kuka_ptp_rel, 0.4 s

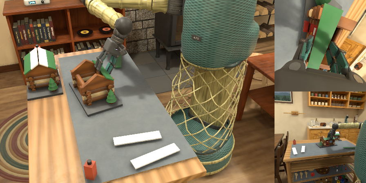R joints 94 57 88 129 61 92 3, 682 -243 146, 49 -20 -85, 79 -31 53, 52. Torso joints 597. Base. Camera 1498 678 851, -62 -53 -57, -65 76 -1

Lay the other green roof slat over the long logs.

PTP_REL {A1 1.26, A2 0.33, A3 0.51, A4 1.17, A5 1.56, A6 1.33, A7 0.80}
